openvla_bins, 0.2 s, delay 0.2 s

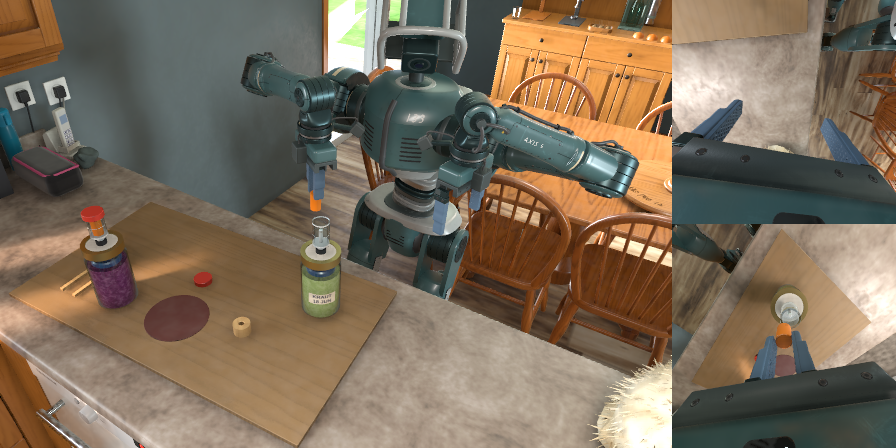R -42 -71 1073, -2 81 58, 40 54 -74, 22. L 235 -17 994, -1 82 58, 71 -40 58, 110. Base. Camera 901, 2 -81 -58

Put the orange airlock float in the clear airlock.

128 128 128 128 128 128 48 128 128 128 128 128 128 255 128 128 128
